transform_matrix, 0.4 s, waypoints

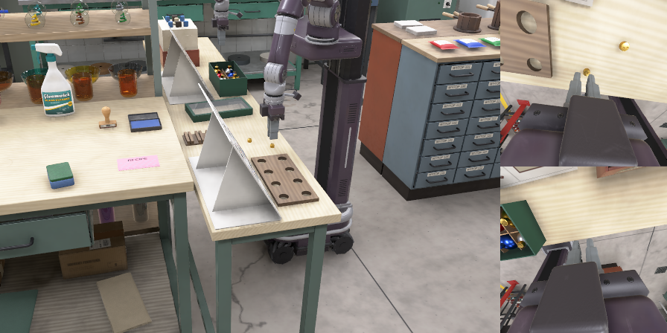R 329 -386 132, 0 -1 -100, 0 -100 1, 13. L 348 492 54, -1 0 -100, -1 -100 0, 13. Base. Camera 882 2032 841, -25 -84 -49, -96 27 2
right matrix: 1.000 0.001 -0.001 0.329 0.001 -1.000 -0.009 -0.386 -0.001 0.009 -1.000 0.132; gripper: 0.013
left matrix: 1.000 -0.010 -0.008 0.348 -0.010 -1.000 -0.003 0.492 -0.008 0.004 -1.000 0.054; gripper: 0.013
base: 0.000 0.000 0.000

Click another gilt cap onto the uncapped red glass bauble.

right matrix: 1.000 0.001 -0.001 0.329 0.001 -1.000 -0.008 -0.386 -0.001 0.008 -1.000 0.132
left matrix: 1.000 -0.010 -0.008 0.352 -0.010 -1.000 -0.003 0.484 -0.008 0.004 -1.000 0.029
